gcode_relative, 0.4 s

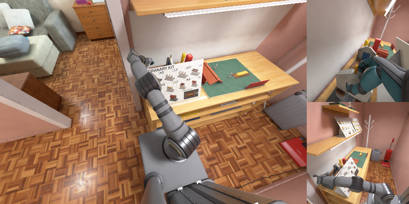R 692 10 185, 56 0 -83, 0 -100 0, 44, tips 13 11 105, 18 67 105, 4 68 105. Base. Head -15 58. Camera 7 141 715, 51 -14 -85, -26 -97 0

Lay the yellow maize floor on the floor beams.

G91 G1 X0.0 Y-0.1 Z16.4 A0.0 B0.0 C0.0 S45.2
